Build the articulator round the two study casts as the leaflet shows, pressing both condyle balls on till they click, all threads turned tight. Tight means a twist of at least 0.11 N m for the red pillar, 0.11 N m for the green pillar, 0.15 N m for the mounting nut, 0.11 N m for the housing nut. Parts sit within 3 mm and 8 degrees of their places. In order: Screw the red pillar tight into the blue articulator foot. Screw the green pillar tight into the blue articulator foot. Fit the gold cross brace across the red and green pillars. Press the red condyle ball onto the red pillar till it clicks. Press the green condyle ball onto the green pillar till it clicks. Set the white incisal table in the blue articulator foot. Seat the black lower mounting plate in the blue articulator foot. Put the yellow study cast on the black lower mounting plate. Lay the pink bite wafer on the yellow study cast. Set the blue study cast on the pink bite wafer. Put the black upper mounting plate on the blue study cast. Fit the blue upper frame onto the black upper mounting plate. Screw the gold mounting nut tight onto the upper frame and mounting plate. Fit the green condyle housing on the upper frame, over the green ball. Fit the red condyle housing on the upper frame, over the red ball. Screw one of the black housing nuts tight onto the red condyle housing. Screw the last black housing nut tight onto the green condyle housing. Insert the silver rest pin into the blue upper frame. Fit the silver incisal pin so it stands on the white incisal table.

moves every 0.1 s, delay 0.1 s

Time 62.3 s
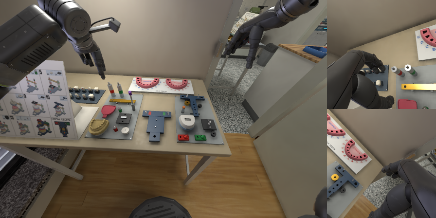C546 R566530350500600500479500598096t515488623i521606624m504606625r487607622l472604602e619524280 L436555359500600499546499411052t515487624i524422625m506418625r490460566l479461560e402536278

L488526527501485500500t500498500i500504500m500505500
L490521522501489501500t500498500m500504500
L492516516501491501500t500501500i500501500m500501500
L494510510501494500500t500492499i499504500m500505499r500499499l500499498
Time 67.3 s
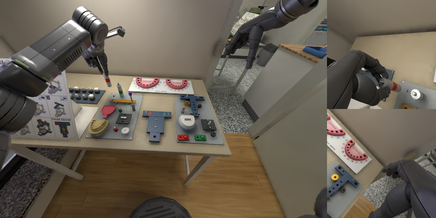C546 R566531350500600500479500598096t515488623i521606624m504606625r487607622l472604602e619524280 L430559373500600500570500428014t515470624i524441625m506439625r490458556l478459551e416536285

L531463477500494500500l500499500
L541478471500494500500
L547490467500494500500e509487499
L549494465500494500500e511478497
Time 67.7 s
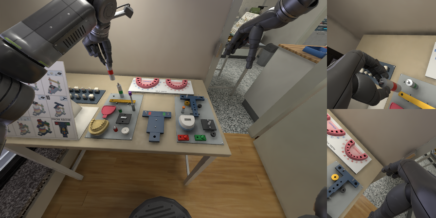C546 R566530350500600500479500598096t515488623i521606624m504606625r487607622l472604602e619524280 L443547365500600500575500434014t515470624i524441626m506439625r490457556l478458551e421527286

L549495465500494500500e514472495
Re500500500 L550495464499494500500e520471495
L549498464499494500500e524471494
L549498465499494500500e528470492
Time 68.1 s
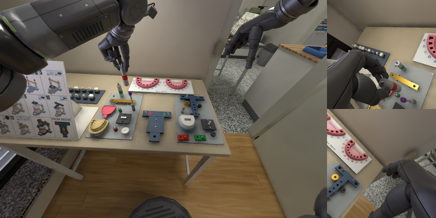C546 R566530350500600500479500598096t515488623i521606624m504606625r487607622l472604602e619524281 L463545352500600501580501440014t515470624i524441626m506439625r490457556l478458551e426518284

L544508469499494500500e528474492
L535525475499494499500e523482494
L522539483499495499500e517490497
L509544491500495499500e509503503
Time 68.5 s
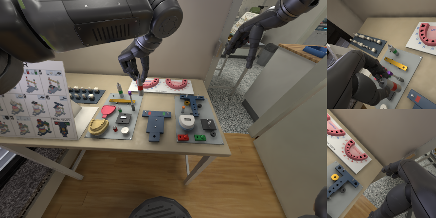C546 R565530350500600500479500598096t515488623i521606624m504606625r487607622l472604602e619524281 L478549342499600500584501446014t515470624i524441626m506439625r490457556l478458551e436507282

L501542497500496500500e504512507
L499536499500497500500e500516508
L499528499500498500500e502513507
L500521498
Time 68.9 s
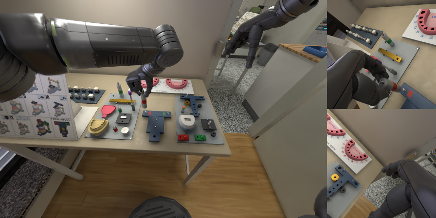C546 R565530350500600500479500598096t515488623i521606624m504606625r487607622l472604602e619524281 L481567340500600500588500452014t515470624i524441626m506439625r490457556l478458551e438510283

L499513498
hold
hold
hold
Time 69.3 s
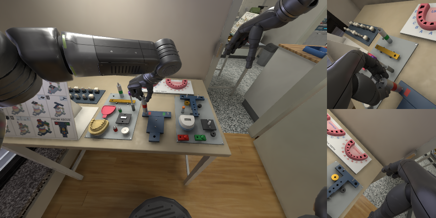C546 R565530350500600500479500598096t515488623i521606624m504606625r487607622l472604602e619524281 L481572340500600500588500452014t515470624i524441626m506439625r490457556l478458551e437513285

hold
L500499500
L500501502
L500502503
L499503502
L499504500
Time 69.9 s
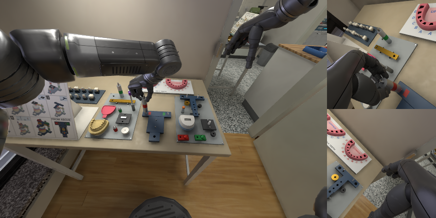C546 R565530350500600500479500598096t515488623i521606624m504606625r487607622l472604602e619524281 L481573341500600500588500452014t515470624i524441626m506439625r490457556l478458551e438514285

L499505499
L499505499
L499505499
L500504499t503487496i498510496r500499500
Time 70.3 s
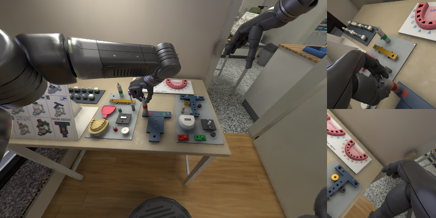C546 R565530350500600500479500598096t515488623i521606624m504606625r487607622l472604602e619524281 L481575341500600500588500452014t515470624i524441626m506439625r490457556l478458551e438515286

hold
hold
L499499499
hold
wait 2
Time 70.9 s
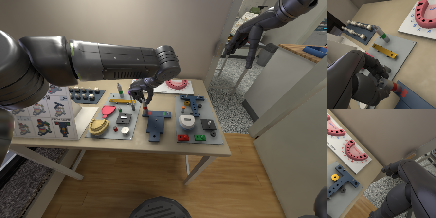C546 R565530350500600500479500598096t515488623i521606624m504606625r487607622l472604602e619524281 L481577341500600500588500452014t515470624i524442625m506440625r490457556l478458551e438516286

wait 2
L500499499500523500500
L500499499500546499500
L500499499500560499500e447498487
L500499498500561500500
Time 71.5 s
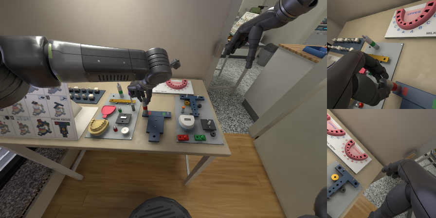C546 R565530350500600500479500598096t515488623i521606624m504606625r487607622l472604602e619524281 L481577341500600500563500423014t515470624i524442625m506440625r490457556l478458551e430515284

L500499498500561500500t503486496m500503499e447512485
L500499498500560500500
L499499498500557499500e459521487
L499499498500552499500
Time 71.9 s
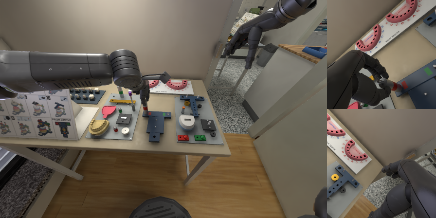C546 R566531350500600500479500598096t515488623i521606624m504606625r487607622l472604602e619524281 L481577341499600499486499401014t516470624i524441625m506440625r490457556l478458551e411519279

L499499498500549499500
L499499498501547499500
L499499499501547499500e496539507
L499499499500549500500e509551515
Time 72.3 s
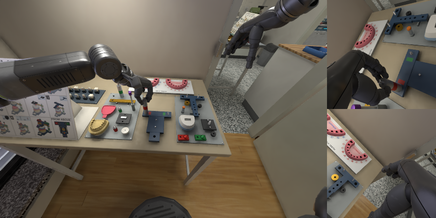C546 R566530350500600500479500598096t515488623i521606624m504606625r487607622l472604602e619524280 L481577341500600500428500430014t517470624i524441625m506440625r490457556l478458551e401529276

L498499499500552500500t501487497e521550519
L498500499500540499500t500494499i499505499m500502500
L499499499501521500500t499500500i500501500m500499500
L498500499t500501500i500499500
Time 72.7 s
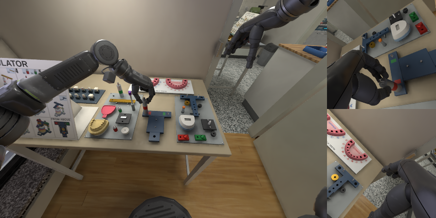C546 R566530350500600500479500598096t515488623i521606624m504606625r487607622l472604602e619524280 L481576340501600500402501481015t517470624i524440626m506440625r490457556l478458551e407545282

L498500499500500501500t499502500i500499500m500498500
L498500499500487500500t500502500i500498500m500498500
L498500499500468500500m500498500
L498499499500454500500t500500499i499499499
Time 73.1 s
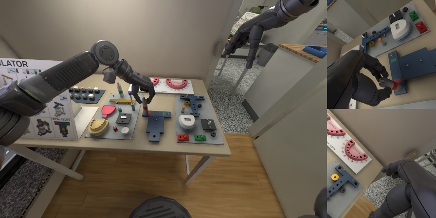C546 R566530350500600500479500598096t515488623i521606624m504606625r487607622l472604602e619524280 L481577341500600500404500472020t517472624i524438626m506437625r490457556l478458551e407545282

L499498498500449500500t500499500
L500498498501449500500t500499500
L501498498501449499500i500502499
L501498499501449499500
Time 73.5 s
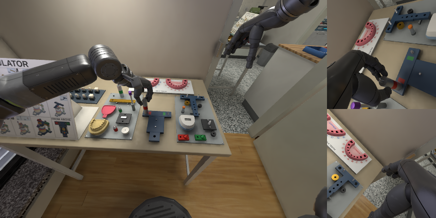C546 R566530350500600500479500598096t515488623i521606624m504606625r487607622l472604602e619524281 L481577341499600500443499418020t517472624i524436625m506436625r490457556l478458551e401538278

L501499499500446499500
L500499499500442500500
L500499499500439500500
L500498499500440500500
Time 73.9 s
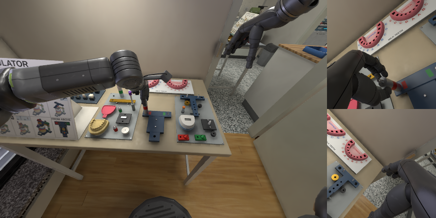C546 R566530350500600500479500598096t515488623i521606624m504606625r487607622l472604602e619524281 L481577341500600500514500401020t517472624i524437625m506436625r490457556l478458551e409532282

L500499499499440501500i500499501m500499500r500501501l500500501e556488516
L500500499499439501500t498500500i500498501m500501500r500502503l500501503e559476509
L500498499500439501500t498495500i500503501m500505500r500503510l501503509e561475505
L500498499500439501500i500505500m500505500
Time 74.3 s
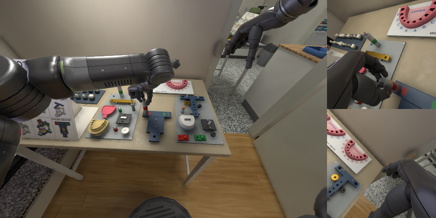C546 R565531350500600500479500598096t515488623i521606624m504606625r487607622l472604602e619524281 L481577341500600500582500442020t516472624i524436625m506436625r490458558l478459553e429527288

L500498499500453500500t499500500i500506500m500505500
L500499498500475500500i500507500m500500499e523504502
L499499498500507500500t501495499i499503499m500504498
L500499497500536500500t502488497i499503498m499506497r500500498l500500498
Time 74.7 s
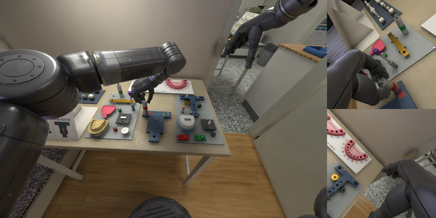C546 R565531350500600499479501598096t515488623i521606624m504606625r487607622l472604602e619524280 L481577341500600500600500490016t514471625i525442626m507437626r490460566l479461560e445525289

L500499497500554500500t501485496i498505497m499508497r500500497l501500497
L499499498500560500500t500489497m500506498e450490489
L498499498499561500500t499489497i498507498m500507498r500500497l501499497
L498499498499561500500t499488496i498508497m500507497r500500497e447501485
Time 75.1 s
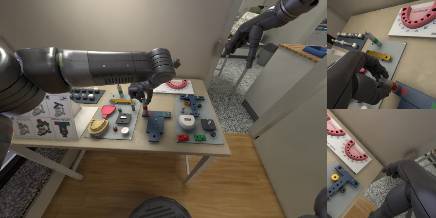C546 R565530350500600500479500598096t515488623i521606624m504606625r487607622l472604602e619524281 L481577341500600500570500428014t516469624i524441625m506438625r490460563l479461557e431521287

L498499498500562499500t498486496m500508497l500500498
L498499498500562499500r500500497l500500498e449516483
L498499498500558499500l500500498
L497499499500555499500r500499497l500499498
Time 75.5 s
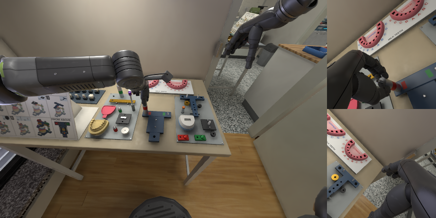C546 R565531350500600500479500598096t515488623i521606624m504606625r487607622l472604602e619524281 L481577341500600499494499400014t516469624i524441625m506438625r490460560l479460554e411524280

L497499499501552499500e477522492
L497499500501550499500t498487496r500499498l500499498
L497499500500548499500
L497499501500548499500e506536510
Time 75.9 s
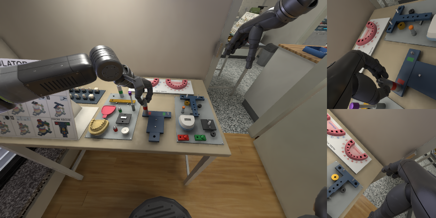C546 R566531350500600500479500598096t515488623i521606624m504606625r487607622l472604602e619524281 L481577340499600500432499427014t516468624i524441625m507438626r490459557l478459552e401532277

L497499501500550499500r500499499l500499499e518543516
L497499501500545499500t498492498i499505499m500505498
L498499501500527499500t500499500i500501500m500501500r500500501l500500501
Lt500501500i500499500m500499500r500501501l500501501
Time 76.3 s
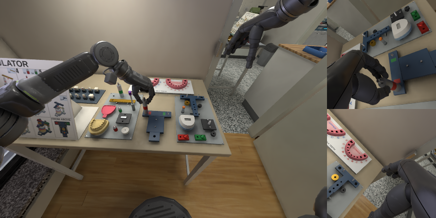C546 R566530350500600500479500598096t515488623i521606624m504606625r487607622l472604602e619524281 L481577340500600500402500480014t516469624i524440626m507438626r490458556l478458551e406545282

Lt499501500i500499500m500498500
L498499500500491500500t499502500i499498500m500498500
L498499500500473500500t499502500i499498500m500497500
L498499499500457500500t500503500i499498499
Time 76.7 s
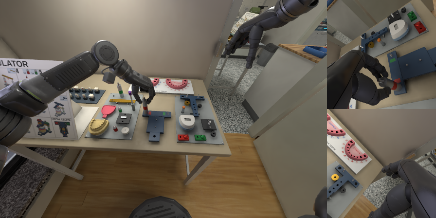C546 R566530350500600500479500598096t515488623i521606624m504606625r487607622l472604602e619524281 L481577341500600500402500480018t516471625i524438626m507436626r490459557l478459552e407546282

L499499498500450500500t500501500i500499499
L500498497500450499500
L501498498500449499500e503484500
L501499499500448500500
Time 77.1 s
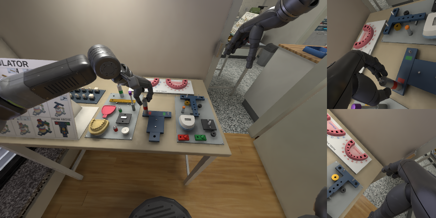C546 R566530350500600500479500598096t515488623i521606624m504606625r487607622l472604602e619524281 L481577341500600500438500422023t516472625i524435625m507434626r490459557l478459552e401540278

L501499499500446500500
L500499499501444500500i500499500r500500502l501500502
L500498499501441500500r500501504e542484518
L500498499500439500500m500500499l501501505
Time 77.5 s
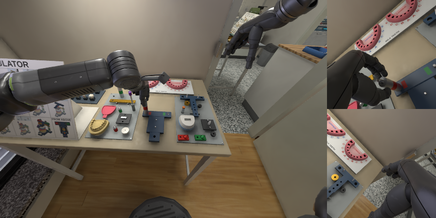C546 R566531350500600500479500598096t515488623i521606624m504606625r487607622l472604602e619524281 L481577341501600500507500400023t516472625i524435625m507434626r490459558l478459553e408535282

L500499499499439501500r500500506e556485517
L501500499499439501500r500499504l500501504e561473511
L500499499499439501500t499495500i500504500m500505500r500500504l500501503e561470505
L499497499500438501500t499494500r500500502
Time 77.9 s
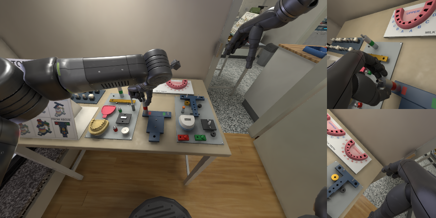C546 R566530350500600500479500598096t515488623i521606624m504606625r487607622l472604602e619524281 L481577341500600500577500437023t516472625i524434625m507434625r490460564l479461558e427527288

L499497498500447500500i500505500e548504506
L499499498500468500500t500499499i500505500m499500500
L499499499500496500500t501496499i500501500m499502499
L499499498500528500500t502491497i499502499m499505498r500500499l500500499e481492497
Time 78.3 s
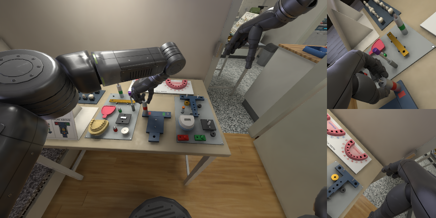C546 R565531350500600500479500598096t515488623i521606624m504606625r487607622l472604602e619524281 L481577341500600500600500491017t514470625i524439626m506436626r490460566l478461559e444525290

L499499498500550500500t502486497i499503499m500506498r500500497l501500497
L498499498500559500500i499505498m500506498e452488490
L498499498500560500500t500486496i499506498m500506498r500500497l501499497
L498499499500561500500t499486495r500500497l501499497e446499485
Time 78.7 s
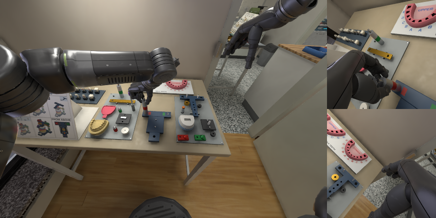C546 R565530350500600500479500598096t515488623i521606624m504606625r487607622l472604602e619524281 L481577341500600500574500433014t516468625i524439625m506438625r490460563l479461557e432521287

L498499499500561500500t499485495i499506498m500507497
L498499499500561499500r500500497l500500498
L498499499501560499500t498485495r500500497l500500498e456517484
L498499500501556499500l500500498
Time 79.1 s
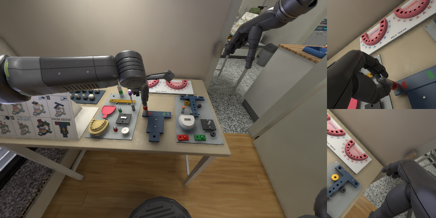C546 R565531350500600500479500598096t515488623i521606624m504606625r487607622l472604602e619524281 L481577341500600499501499400014t516468624i524439625m506438625r491460560l479460554e412524281

L498499500501553499500
L498499500500550499500r499499498l500499499
L498499501500548499500
L498499501500548499500
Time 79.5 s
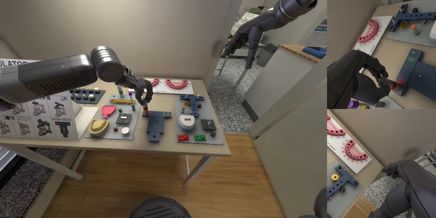C546 R566531350500600500479500598096t515488623i521606624m504606625r487607622l472604602e619524281 L481577341499600499435499424014t516467624i524439625m506438625r490460558l479460552e401532277

L498498501501550499500t497486496r500499499l500499499e514542514
L498499501501548499500
L498499501500533498500
L499498500500515499500m500506498r500498499
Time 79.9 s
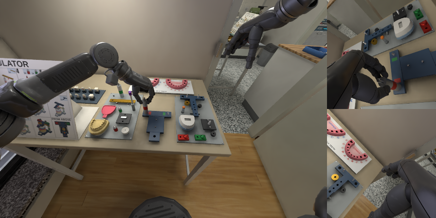C546 R566531350500600500479500598096t515488623i521606624m504606625r487607622l472604602e619524281 L481577341500600500403500477014t516467625i524439625m506438625r490459556l478459551e405545281

L499499500
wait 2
Lt498493498i499503499m500504499
L499499501500499500500t500501500i500501500m500501500
L499499499i500499500m500499500
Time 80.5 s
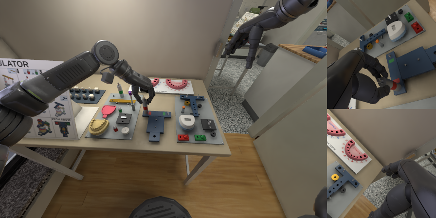C546 R566530350500600500479500598096t515488623i521606624m504606625r487607622l472604602e619524281 L481577341500600500401500484015t516468625i524438625m506437626r490457556l478458551e407546283

L498499498500495500500t500501500i500498500m500498500
L498499497500479500500t500502500i500498500m500497500
L499499498500461500500t500503500i500497500m500497500
L499498497500451500500i500497500m500497500
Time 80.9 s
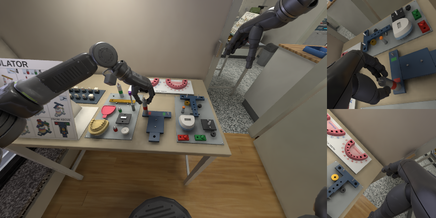C546 R566531350500600499479500598096t515488623i521606624m504606625r487607622l472604602e619524280 L481577340499600500406499467020t516470625i524436626m506434626r490457556l478458551e405546281

L500498498500449499500m500499500
L501498498500449499500e501484499
L501499499500448499500m500501500
L501499499500447500500i500501500r500501502l501502502
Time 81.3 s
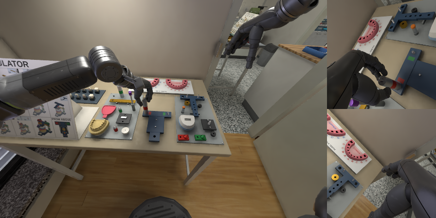C546 R566530350500600500479500598096t515488623i521606624m504606625r487607622l472604602e619524281 L481577340500600500448499414024t516472625i524433625m506433626r490457556l478458551e401539278

L500499499500444500500t499501500r500502506l500502505
L500498499500442500500t499500500r500501505l500501504
L500498499500440500500r500501503l500501503e547486519
L500499499500439501500r500500502l500500502e554486518
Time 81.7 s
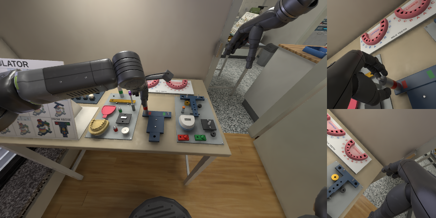C546 R566531350500600500479500598096t515488623i521606624m504606625r487607622l472604602e619524281 L481577340501600500521500402023t515472625i524434626m506433626r490459561l478460555e410533283

L500499499499438501500r500500503e559476513
L500499498499438501500t500496500i499503500m500504500r500501505l501500504e563466506
L500498499500438501500t500494500i499506500m500506500e561475503
L500497499500443501500t500494500m500506500
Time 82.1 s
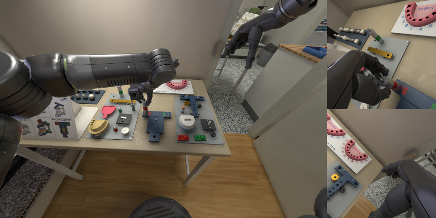C546 R565531350500600500479500598096t515488623i521606624m504606625r487607622l472604602e619524281 L481578340500600500586500449020t515470625i524435626m506435626r490460565l479461558e431525288

L500499499500462500500t500499499i500501499m500506499
L499499498499487500500t501496499i500503499m500503499
L499499498500519500500t502490497i499506498m500505497r500500498l500500499e488492497
L499499498500544500500t502487496m500505497r500500497l500500497e469482492
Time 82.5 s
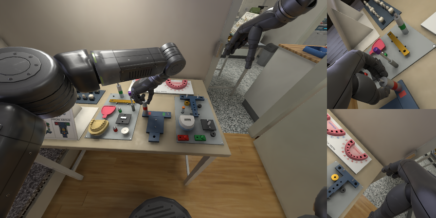C546 R565531350500600500479500598096t515488623i521606624m504606625r487607622l472604602e619524281 L481577340500600500599500487016t514469625i524437625m506439626r490460566l479461560e444524289

L499499498500557500500i499506499
L499499498500561500500t501487496i499507498m500505498r500500497l501500497
L499499498500561500500i499508498m500506498r500500497l501499497
L499499498500561499500t501486496i499509497
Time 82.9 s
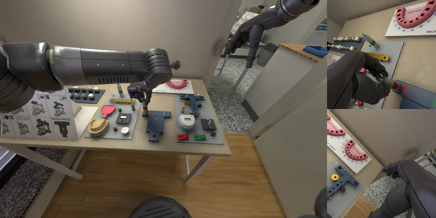C546 R565530350500600500479500598096t515488623i521606624m504606625r487607622l472604602e619524281 L481577340500600500563500423014t515468624i524437626m506439625r490460563l479461556e429518285

L499499498500561499500t501485496m499507497r500500497l500500498e449512484
L499499498500560499500r500500497l500500498
L500499498500556500500l500500498
L500499498500552499500i498510497r500499498l500499498
